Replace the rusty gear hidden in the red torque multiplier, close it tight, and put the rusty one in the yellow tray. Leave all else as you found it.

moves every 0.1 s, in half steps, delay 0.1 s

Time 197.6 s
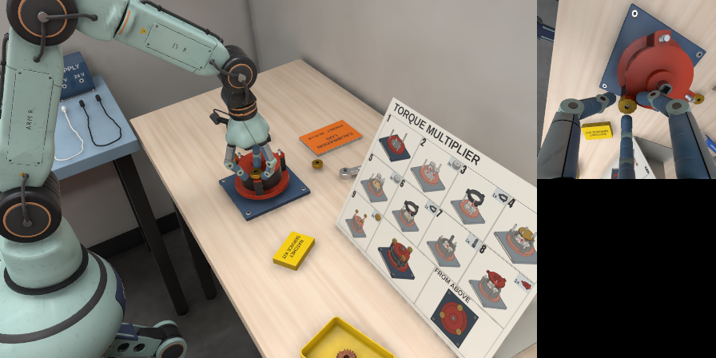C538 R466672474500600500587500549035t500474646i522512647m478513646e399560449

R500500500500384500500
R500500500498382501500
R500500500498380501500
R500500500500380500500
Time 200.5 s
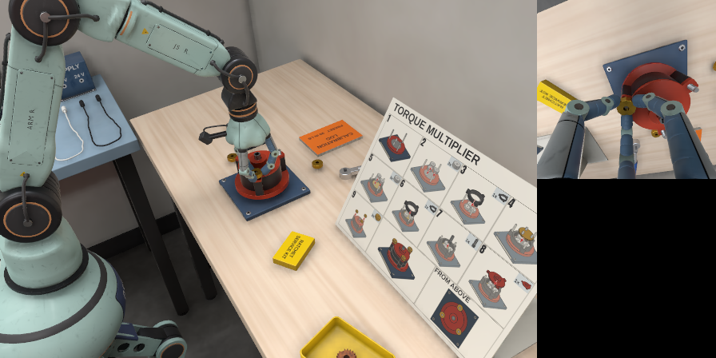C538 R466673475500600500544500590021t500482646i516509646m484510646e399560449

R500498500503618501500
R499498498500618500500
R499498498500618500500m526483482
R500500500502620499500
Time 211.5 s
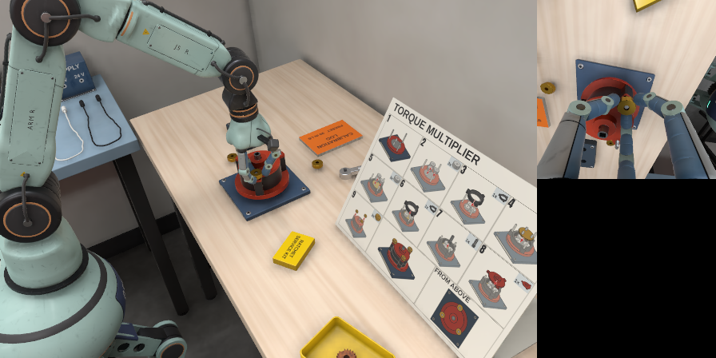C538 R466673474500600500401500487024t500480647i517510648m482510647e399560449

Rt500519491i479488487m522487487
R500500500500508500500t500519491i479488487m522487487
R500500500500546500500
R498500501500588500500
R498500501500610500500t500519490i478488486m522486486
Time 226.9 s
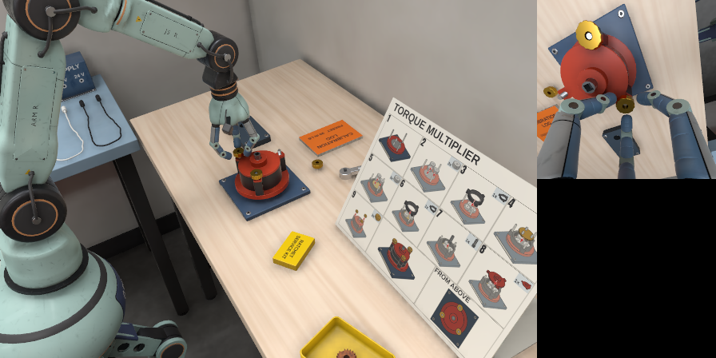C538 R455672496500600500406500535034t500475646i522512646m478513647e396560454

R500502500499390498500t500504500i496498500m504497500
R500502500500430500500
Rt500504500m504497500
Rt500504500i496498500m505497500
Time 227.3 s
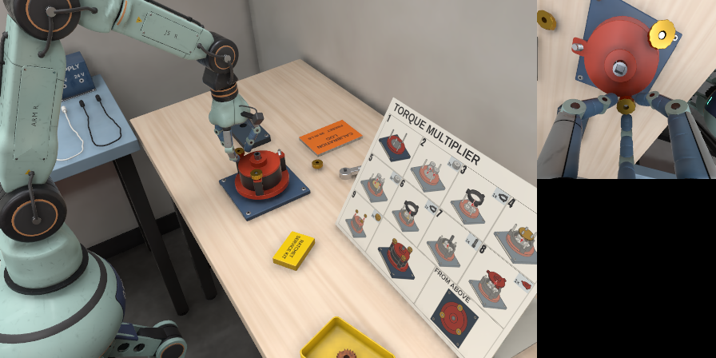C538 R455672496500600500407500463029t500478646i520511646m481511647e396560454

R500500500500500500500t500499500i496498500
Rm500500499
Rt500508496i490495495m511494494
R500500500500508500500t500517493i481489489m520488488
R500500500500550500500t500515494i483490490m519489490
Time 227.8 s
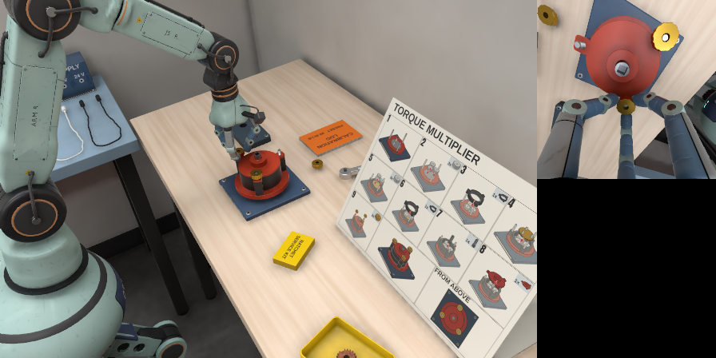C538 R455672496500600500408500461024t500479646i517509647m483510646e396560454

R500500500500596500500t500516493i481489488m521488488
R500500500500614500500t500516492i479489487m522487487
R500500500500618500500t500519491i476488485m524485484
R500500500503618501500t500521490i474486483m526484482
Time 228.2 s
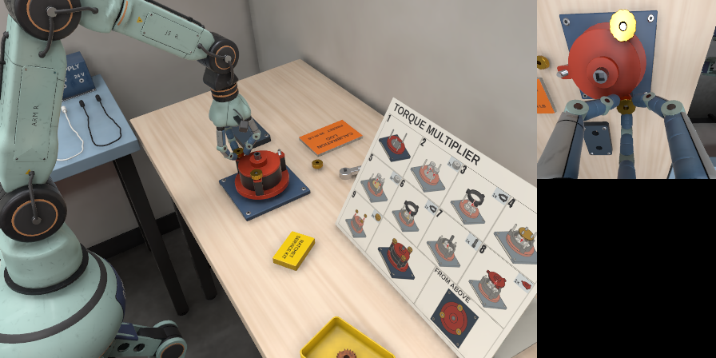C538 R455672496500600500402500520021t500481646i516509646m485509646e396560454

R499500498503620501500t500522488i473486481m527483480
R499500498500618500500
R500500500500616500500m528483480
R500498500501620502500
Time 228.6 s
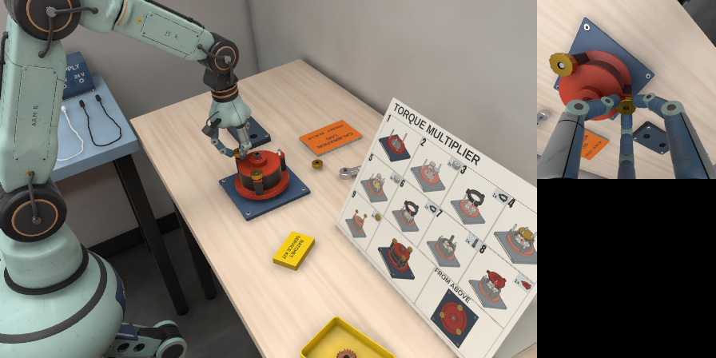C538 R455672496500600500454500589021t500482646i515509646m484509646e396560454

R499498498501620502500
R499500498500618500500
R500500500502620499500
R500498500503618501500
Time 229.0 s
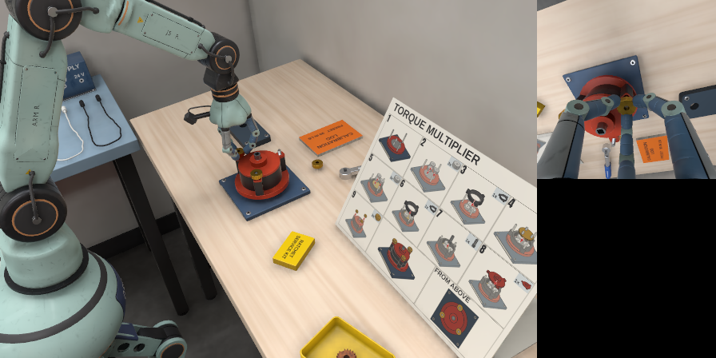C538 R455672496500600500541500591021t500482645i516510646m484510646e396560454

R499498498503618501500
R500500500500620500500
R498500501500618500500
R500498500503618501500
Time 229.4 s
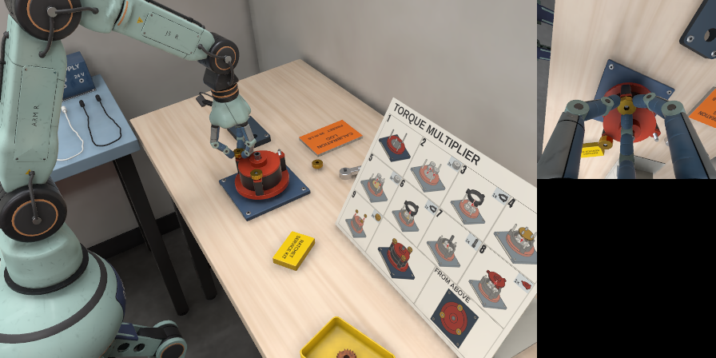C538 R455672496500600500597500525021t500482645i516509646m485510646e396560454

R499498498503620501500
R497500499500618500500
R498500501500618500500
R500498500502618499500
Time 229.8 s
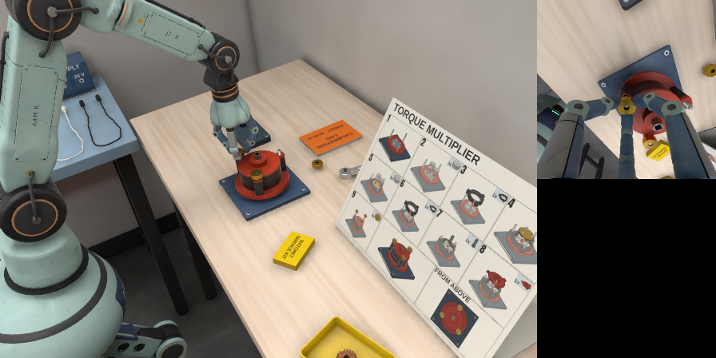C538 R455672496500600500580500440021t500482645i516509646m485510646e396560454

R500500500502620499500
R500500500500618500500
R500498500501618502500
R500500500502620499500
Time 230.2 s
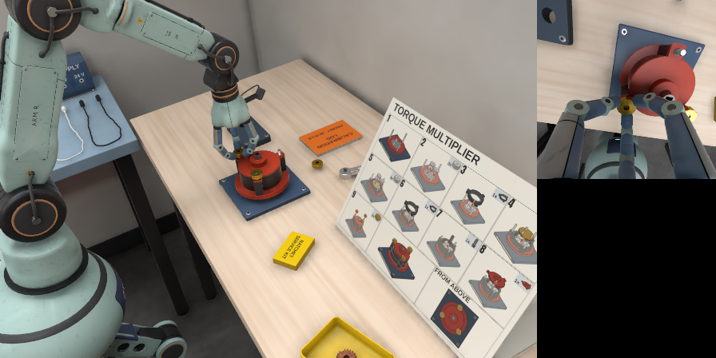C538 R455673496500600500503500400021t500482645i516509646m485510646e396560454

R499500498502612499500t500516492i479489487m522487486
R498498501500570500500t500505498i492496497m508495497
R500498500498516501500t500499500i501501500m499501500
R500498500500454500500t500497500i502502500m497502500
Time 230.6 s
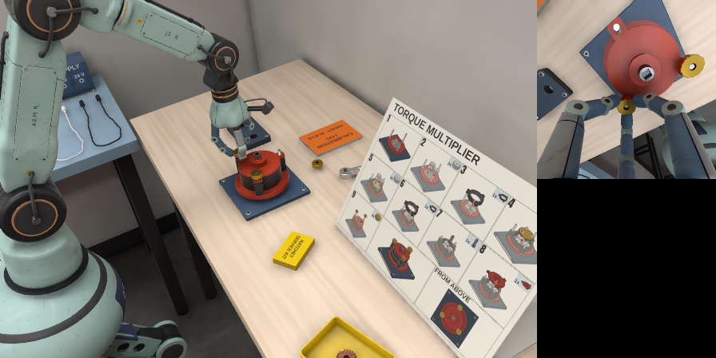C538 R455672496500600500435500424021t500481646i516509646m485510646e396560454

R498498501500406500500t500497500i503502500m497502500
R498496501499384498500
R498498501499380498500m499501500
R500500500498382501500i501500500m498501500
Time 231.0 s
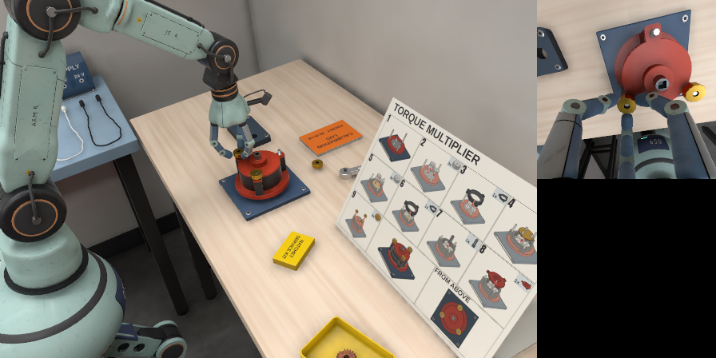C538 R455672496500600500486500401029t500477646i520512646m481512647e396560454

R500500500498382501500t500499500i501500500m498501500
R500500500500380500500
R500500500500382500500t500498500i501501500m498500500
R500500500500382500500
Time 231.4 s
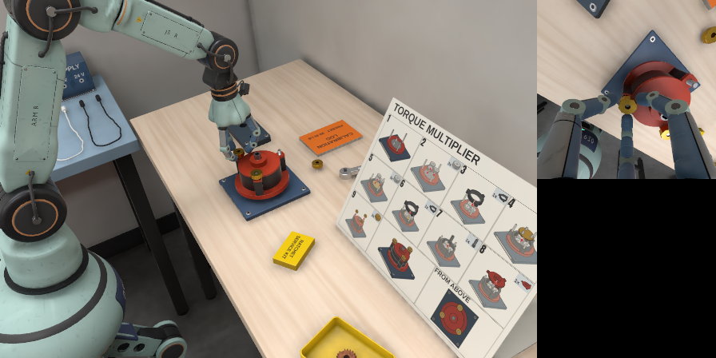C538 R455672496500600500569500428032t500477646i521512646m480513647e396560454

R500500500500382500500t500499501
R502500499499384498500i501500500
R500500500497380499500
R500500500498382501500
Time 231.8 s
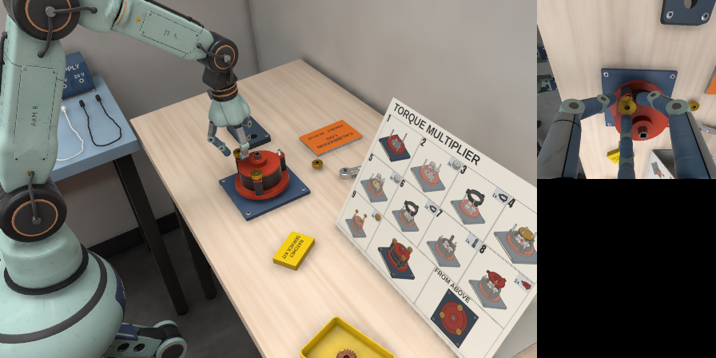C538 R455672496500600501600499509034t500475647i521513646m478513647e396560454

R500500500498380501500t500499500
R500500500500380500500
R500500500500380500500
R500500500499384498500
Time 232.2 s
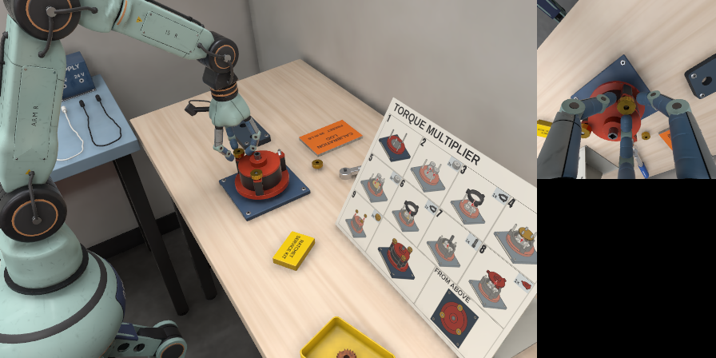C538 R455672496500600500555500584035t500474647i522512647m478513647e396560454

R500500500499384498500
R500500500498382501500
R500500500498380501500
R500500500499380498500
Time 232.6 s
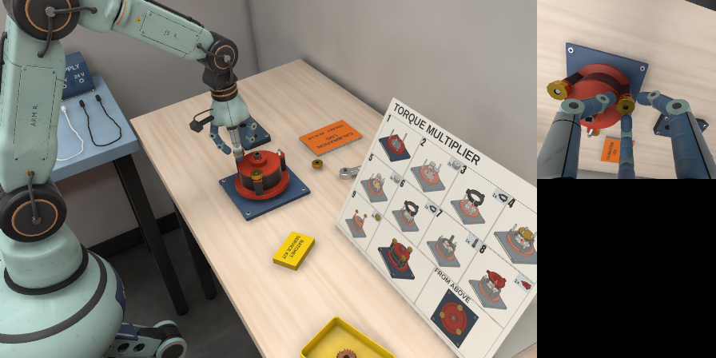C538 R455672496500600500470500596035t500474647i522512647m478513647e396560454

R500500500499380498500
R500500500500380500500
R500502500500382500500
R502504499499382498500
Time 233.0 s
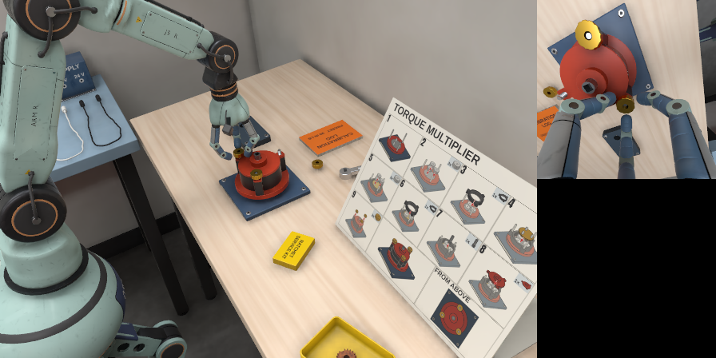C538 R455672496500600501406500535035t500474647i522512647m478513647e396560454

R502502499499390498500t500506500i496498500m504498500
R500502500500430500500
Rt500506500i496498500m504498500
R500500500500496500500t500506500i496498500m504497500
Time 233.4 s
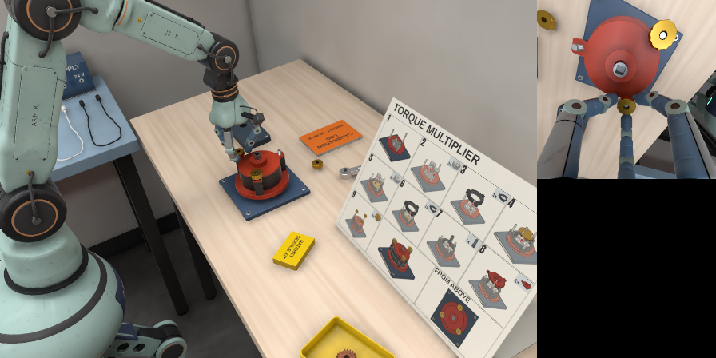C538 R455672496500600501407500463028t500478647i520511647m480511647e396560454

Rt500501500i496498500m504497500
Rt500500499i500499500m502499500
Rt500511495i489493494m511494494
R500500500500510500500t500520490i479488487m521488487
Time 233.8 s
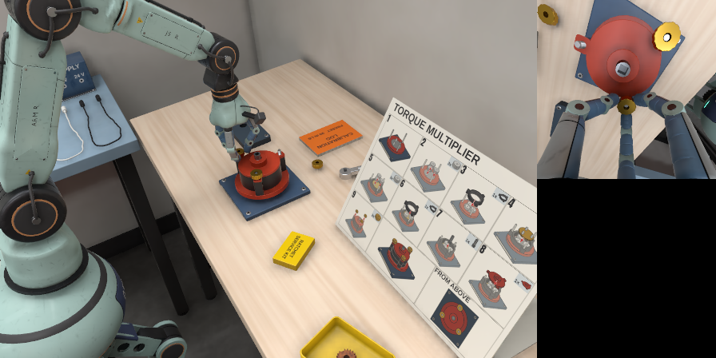C538 R455672496500600501408500461025t500479647i518510647m483510647e396560454

R500500500500550500500t500526486i471484480m528484480
R499500498500594500500
R499500498500614500500
R499498498501618502500
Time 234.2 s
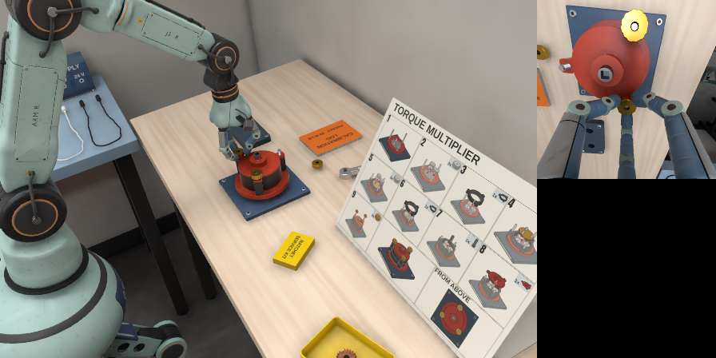C538 R455673496500600500400500508021t500482646i516509646m485510646e396560454

R497498499501620502500i473484481
R497498499500620500500
R497498499500620500500
R497498499501620502500
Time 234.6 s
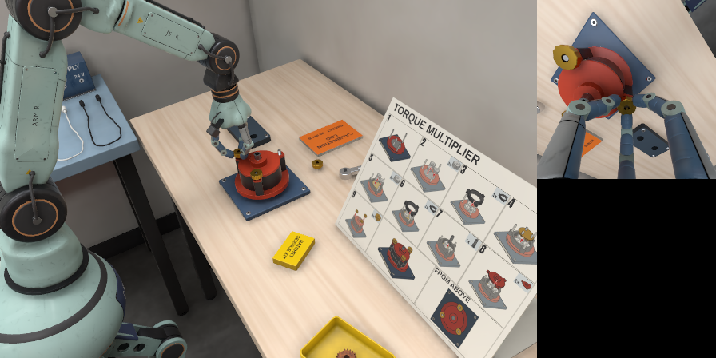C538 R455673496500600500445500583021t500482646i516509646m484509646e396560454

R497498499501618502500
R498500501502620499500
R498498501502620499500
R498498501501618502500
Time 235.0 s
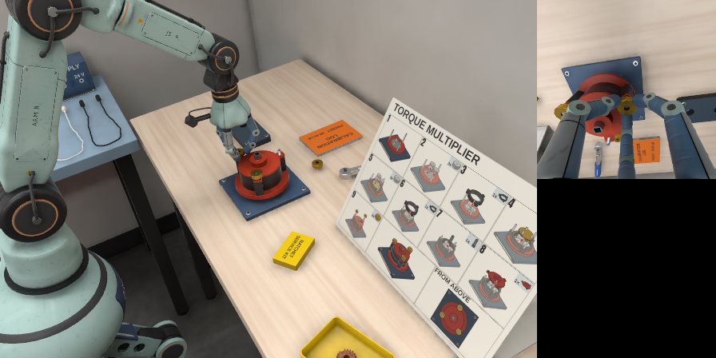C538 R455673496501600500531500595020t500482646i516509646m484510646e396560454

R498500501501616502500
R498498501502616499500t500523487m526483481
R498498501502620499500
R500498500503618501500
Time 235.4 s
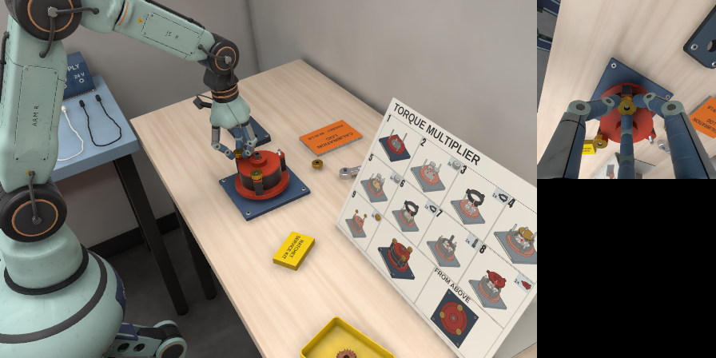C538 R455673496500600500594500535020t500482646i516509646m484510646e396560454

R500498500501618502500
R500498500500618500500
R500500500500620500500
R500498500502618499500
